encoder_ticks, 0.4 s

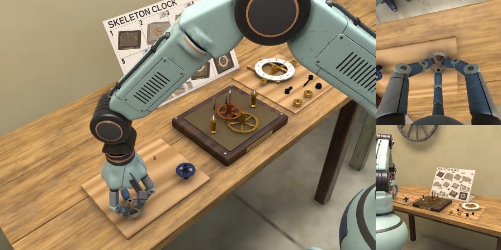R joints -26 41 88 -6 43 -5, 484 248 52, 0 0 -100, 82 57 1, 29, tips 0 -23 147, 19 11 147, -20 11 147. Torso joints 249. Base. Camera 60 620 758, 42 -62 -66, -84 -54 -3
1754,2510,3050,1982,2536,1989,29,0,-23,147,19,11,147,-20,11,147,249,0,0,2048

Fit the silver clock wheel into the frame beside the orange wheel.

1754,2511,3051,1982,2535,1989,19,0,-18,147,14,8,147,-15,9,147,249,0,0,2048
